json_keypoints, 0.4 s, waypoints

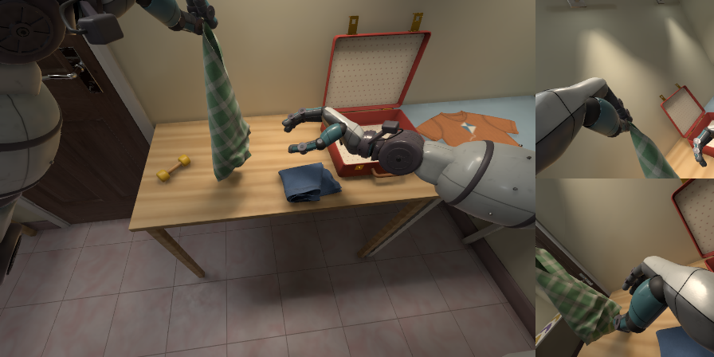R 625 -116 204, 1 95 -31, 100 1 8, 60, tips 22 18 153, 30 99 154, 6 98 154. L 647 57 456, 53 -41 -75, -65 37 -66, 0, tips 21 -52 154, 32 -65 156, 6 -58 152. Base. Head -6 54. Camera 210 -8 599, 59 -6 -81, -10 -99 0
{"right": {"points": [623.7, -230.1, 240.9, 585.2, -116.3, 201.1, 665.4, -115.4, 207.4], "thumb": [21.6, 17.5, 153.2], "index": [29.7, 98.6, 154.3], "middle": [5.9, 98.2, 154.3]}, "left": {"points": [584.1, 105.4, 545.4, 640.6, 60.3, 449.2, 653.7, 52.9, 462.4], "thumb": [21.3, -52.1, 153.5], "index": [31.7, -64.5, 155.6], "middle": [5.6, -58.3, 152.0]}, "base": [0.0, 0.0, 0.000], "head": [-0.104, 0.942]}

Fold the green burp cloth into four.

{"right": {"points": [623.9, -230.0, 241.0, 585.4, -116.2, 201.2, 665.6, -115.2, 207.6], "thumb": [21.6, 17.9, 153.2], "index": [29.8, 99.4, 154.1], "middle": [6.2, 98.2, 154.0]}, "left": {"points": [584.0, 105.4, 545.5, 640.6, 60.3, 449.3, 653.7, 52.9, 462.5], "thumb": [26.4, -88.0, 136.3], "index": [27.6, -37.1, 142.4], "middle": [6.5, -51.7, 148.6]}, "base": [0.0, 0.1, 0.000]}
